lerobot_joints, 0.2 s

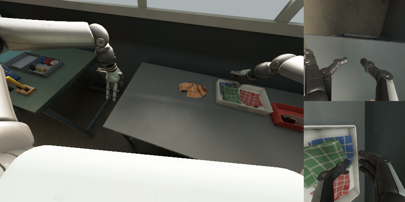R joints 99 60 -118 71 -42 -4 116, 704 -550 913, 53 -12 -84, 82 -19 54, 22, tips 0 -21 145, 23 19 147, 0 19 146, -23 19 147. L joints 113 41 -119 103 -72 13 -44, 537 249 954, 1 0 -100, 98 -22 1, 30, tips 0 25 145, 23 -101 131, 0 -23 147, -23 -102 129. Torso joints 729. Base. Head 5 56. Camera 127 5 1444, 55 5 -83, 9 -100 0
{"right_j1.pos": 98.5, "right_j2.pos": 60.3, "right_j3.pos": -118.1, "right_j4.pos": 71.3, "right_j5.pos": -42.0, "right_j6.pos": -4.2, "right_j7.pos": 116.3, "right_grip.pos": 17, "right_thumb_x.pos": 0.0, "right_thumb_y.pos": -20.7, "right_thumb_z.pos": 144.8, "right_index_x.pos": 23.0, "right_index_y.pos": 18.7, "right_index_z.pos": 146.7, "right_middle_x.pos": 0.0, "right_middle_y.pos": 18.9, "right_middle_z.pos": 146.5, "right_ring_x.pos": -23.0, "right_ring_y.pos": 19.0, "right_ring_z.pos": 146.9, "left_j1.pos": 112.8, "left_j2.pos": 41.4, "left_j3.pos": -119.3, "left_j4.pos": 102.6, "left_j5.pos": -72.4, "left_j6.pos": 13.0, "left_j7.pos": -43.6, "left_grip.pos": 24, "left_thumb_x.pos": 0.0, "left_thumb_y.pos": 24.6, "left_thumb_z.pos": 144.9, "left_index_x.pos": 23.0, "left_index_y.pos": -100.6, "left_index_z.pos": 131.0, "left_middle_x.pos": 0.0, "left_middle_y.pos": -23.2, "left_middle_z.pos": 146.6, "left_ring_x.pos": -23.0, "left_ring_y.pos": -102.3, "left_ring_z.pos": 129.4, "t1.pos": 729.5, "forward.pos": 0.0, "left.pos": 0.0, "turn_left.pos": 0.0, "pan.pos": 4.9, "tilt.pos": 56.1}

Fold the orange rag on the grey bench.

{"right_j1.pos": 102.0, "right_j2.pos": 61.4, "right_j3.pos": -117.9, "right_j4.pos": 72.0, "right_j5.pos": -49.0, "right_j6.pos": -1.8, "right_j7.pos": 114.4, "right_grip.pos": 18, "right_thumb_x.pos": 0.0, "right_thumb_y.pos": -21.0, "right_thumb_z.pos": 144.9, "right_index_x.pos": 23.0, "right_index_y.pos": 18.8, "right_index_z.pos": 146.7, "right_middle_x.pos": 0.0, "right_middle_y.pos": 19.5, "right_middle_z.pos": 147.1, "right_ring_x.pos": -23.0, "right_ring_y.pos": 19.6, "right_ring_z.pos": 147.0, "left_j1.pos": 112.8, "left_j2.pos": 41.4, "left_j3.pos": -119.3, "left_j4.pos": 102.6, "left_j5.pos": -72.4, "left_j6.pos": 12.9, "left_j7.pos": -43.6, "left_grip.pos": 24, "left_thumb_x.pos": 0.0, "left_thumb_y.pos": 24.7, "left_thumb_z.pos": 144.5, "left_index_x.pos": 23.0, "left_index_y.pos": -103.6, "left_index_z.pos": 128.1, "left_middle_x.pos": 0.0, "left_middle_y.pos": -23.5, "left_middle_z.pos": 146.6, "left_ring_x.pos": -23.0, "left_ring_y.pos": -102.9, "left_ring_z.pos": 129.5, "t1.pos": 729.5, "forward.pos": 0.0, "left.pos": 0.1, "turn_left.pos": 0.0, "pan.pos": 4.9, "tilt.pos": 56.1}
